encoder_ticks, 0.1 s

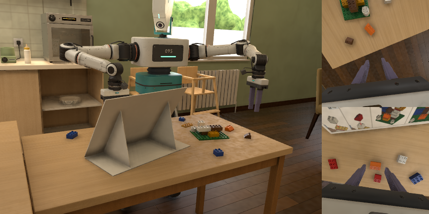R joints 95 86 -107 123 -96 80 35, 334 -385 59, 0 0 -100, 5 -100 0, 72. L joints 104 48 -113 81 -79 80 -73, 530 329 117, 0 0 -100, -97 22 0, 46. Torso joints 272. Base. Camera 1562 -798 482, -85 46 -26, 46 88 4
3129,3030,828,3452,953,2955,2441,72,3237,2599,767,2975,1154,2960,1219,46,272,0,0,2048

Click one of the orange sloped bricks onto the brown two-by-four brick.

3124,3029,825,3450,949,2948,2442,72,3237,2599,767,2975,1154,2960,1219,46,272,0,0,2048
